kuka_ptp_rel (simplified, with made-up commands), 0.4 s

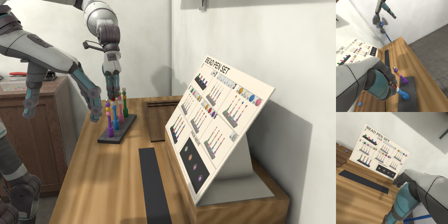R joints 67 85 -75 136 -136 60 -118, 489 -348 289, 0 0 -100, 100 0 0, 119, tips 21 -14 152, 30 130 154, 6 130 155. L joints 87 62 -108 123 73 -33 -6, 481 142 174, 1 1 -100, -36 93 0, 0, tips 22 -48 152, 34 -71 154, 9 -65 153. Torso joints 565. Base. Camera 720 -845 482, -1 93 -37, 100 1 -1

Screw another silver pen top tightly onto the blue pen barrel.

R: PTP_REL {A1 0.15, A2 0.06, A3 0.14, A4 0.20, A5 0.02, A6 0.15, A7 0.06}
L: PTP_REL {A1 -2.59, A2 -3.31, A3 5.64, A4 -7.10, A5 26.28, A6 -11.17, A7 -42.28}
SET_torso({t1 -0.8})
